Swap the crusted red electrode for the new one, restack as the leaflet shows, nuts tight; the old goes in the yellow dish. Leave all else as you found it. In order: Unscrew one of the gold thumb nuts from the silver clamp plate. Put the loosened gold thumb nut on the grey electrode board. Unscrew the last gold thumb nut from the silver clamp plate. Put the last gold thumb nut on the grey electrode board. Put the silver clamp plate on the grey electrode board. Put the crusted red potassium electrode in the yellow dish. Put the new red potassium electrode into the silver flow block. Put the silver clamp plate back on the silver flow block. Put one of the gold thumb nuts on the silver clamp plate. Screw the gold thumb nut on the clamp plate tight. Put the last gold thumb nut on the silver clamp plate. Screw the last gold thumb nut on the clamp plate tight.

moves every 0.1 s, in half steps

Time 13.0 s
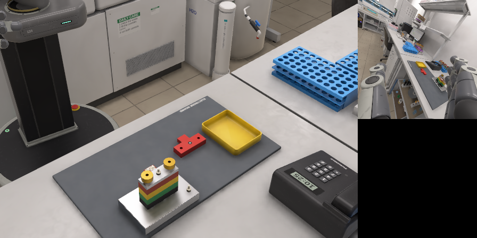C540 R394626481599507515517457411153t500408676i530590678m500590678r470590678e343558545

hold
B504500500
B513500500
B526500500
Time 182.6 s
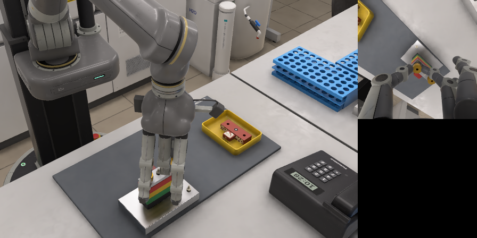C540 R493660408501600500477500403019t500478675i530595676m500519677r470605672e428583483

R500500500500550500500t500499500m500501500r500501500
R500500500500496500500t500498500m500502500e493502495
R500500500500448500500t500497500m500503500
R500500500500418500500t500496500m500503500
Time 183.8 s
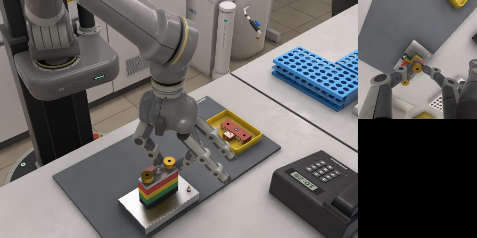C540 R493660408501600499599499483023t500476676i530623658m500522678r470623659e422585478

R500500502500422502500t500501500m500497500
R500500500500458500500t500505498i500497503m500491496r500499501
R500500498500512500500t500510496i500494505m500484493r500494505
R500500500500558500500t500512495i500492506m500480491r500490508
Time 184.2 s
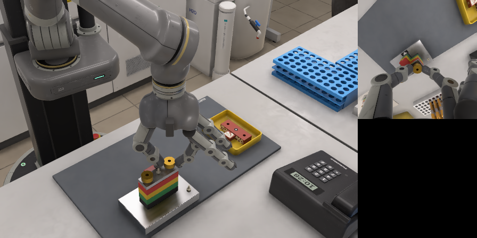C540 R493660408500600500600500498019t500477675i530620661m500520677r470621661e422586477

R500498500500586500500i500492506m500481493
R500498500500596500500t500512496i500492506r500492506e507496507
R500498500500598500500i500492505r500492505
R500498500500598498500i500492505r500492505
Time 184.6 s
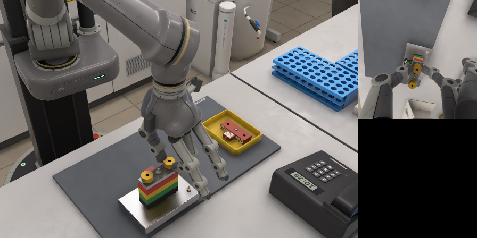C540 R493660408500600500573500432018t500478675i530610668m500519677r470610668e424585479

R500498500500598498500i500492505r500492505
R500498500500598500500i500492504r500492505
R500498500500598500500i500492504r500492505
R500498500500598498500t500511496i500493504r500494503
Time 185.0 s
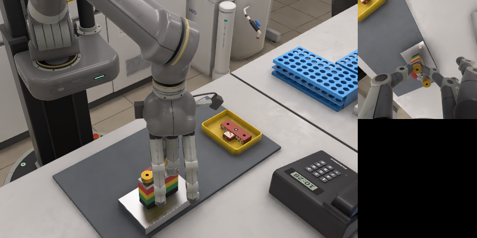C540 R493660408500600500506499400018t500478675i530601673m500519677r470601674e427583482

R500498500500590498500t500506498i500500501m500492497r500499500
R500498500500576500500t500499500i500505498m500501500r500504497e504500504
R500498500500532500500t500498500i500505497m500502500
R500498500500476500500t500497500m500502500r500504498
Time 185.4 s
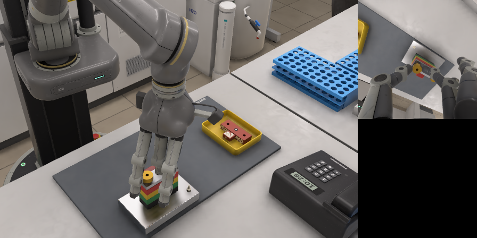C540 R493660408500600499468500405023t500475675i530604672m500521678r470603672e428583483

R500500500500434500500t500497500m500503500
R500500500500412500500
R498500500500404500500t500498500i500509495m500503500r500509495
R500500500500402500500t500498500i500514491m500503500r500514491
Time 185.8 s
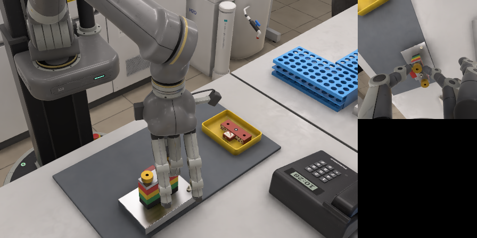C540 R493660408501600500534499406028t500473675i530609669m500524678r470610668e426583481

R500502500500400502500i500515490r500514490
R500502500500402502500i500511492
R500500500500402500500t500503500i500508493m500496500r500507493e485506487
R500498500500402500500t500504500i500504496
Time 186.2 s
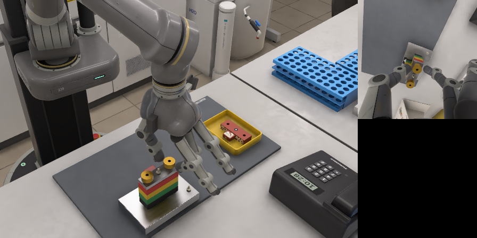C540 R493660408500600500585500447030t500472675i530622659m500525678r470620661e424585479

R500500500500404500500m500496500
R500500500498414500500t500504500m500496500
R500500500498430500500t500500501m500499500
R498498500500478500500t500504499i500498502m500494498r500504497
